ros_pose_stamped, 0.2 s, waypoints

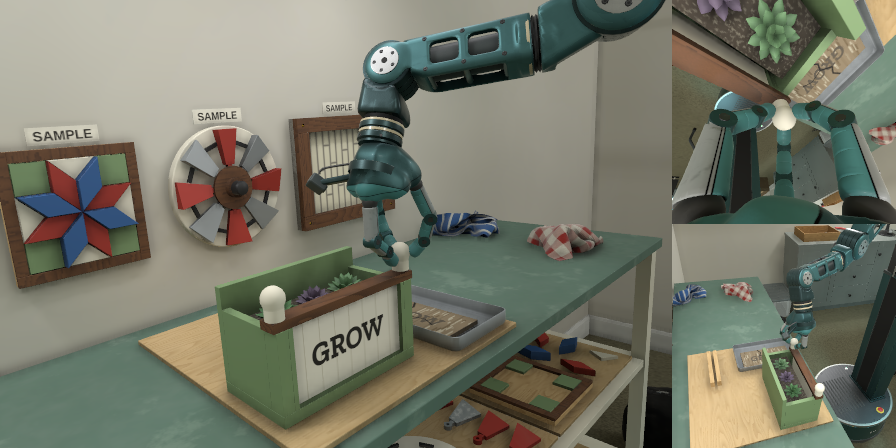R 577 204 175, 2 -28 -96, 7 -96 28, 23, tips 0 -20 152, 17 10 152, -17 10 152. Base. Camera 165 751 361, 68 -70 -21, -72 -69 -7
pose: {position: {x: 0.5774, y: 0.2036, z: 0.1751}, orientation: {x: 0.990, y: 0.035, z: 0.003, w: 0.140}}
gripper: {position: 0.0231}
thumb: {thumb_x: 0.0000, thumb_y: -0.0202, thumb_z: 0.1518}
index: {index_x: 0.0172, index_y: 0.0099, index_z: 0.1515}
middle: {middle_x: -0.0169, middle_y: 0.0098, middle_z: 0.1518}
base: {forward: 0.0000, left: 0.0000, turn_left: 0.000}

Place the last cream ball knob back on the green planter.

pose: {position: {x: 0.5779, y: 0.2020, z: 0.1745}, orientation: {x: 0.966, y: -0.219, z: -0.030, w: 0.133}}
gripper: {position: 0.0081}
thumb: {thumb_x: 0.0000, thumb_y: -0.0118, thumb_z: 0.1482}
index: {index_x: 0.0089, index_y: 0.0038, index_z: 0.1476}
middle: {middle_x: -0.0083, middle_y: 0.0010, middle_z: 0.1469}
